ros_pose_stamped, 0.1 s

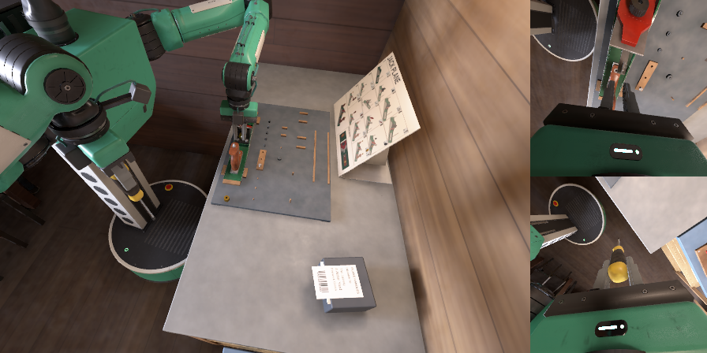R 374 -256 335, 0 1 -100, 94 -35 -1, 28. L 449 124 118, 2 -10 -100, 96 28 -1, 16. Base. Camera 694 -435 716, -15 57 -81, 95 31 4
right_pose: {position: {x: 0.3744, y: -0.2558, z: 0.3352}, orientation: {x: -0.821, y: -0.571, z: -0.002, w: 0.006}}
right_gripper: {position: 0.0285}
left_pose: {position: {x: 0.4490, y: 0.1240, z: 0.1177}, orientation: {x: 0.601, y: 0.798, z: -0.033, w: 0.035}}
left_gripper: {position: 0.0161}
base: {forward: 0.0000, left: 0.0000, turn_left: 0.000}

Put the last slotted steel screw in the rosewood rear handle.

right_pose: {position: {x: 0.3754, y: -0.2560, z: 0.3350}, orientation: {x: -0.821, y: -0.571, z: -0.002, w: 0.007}}
right_gripper: {position: 0.0002}
left_pose: {position: {x: 0.4811, y: 0.1139, z: 0.1020}, orientation: {x: 0.618, y: 0.785, z: -0.030, w: 0.036}}
base: {forward: 0.0001, left: 0.0000, turn_left: 0.000}
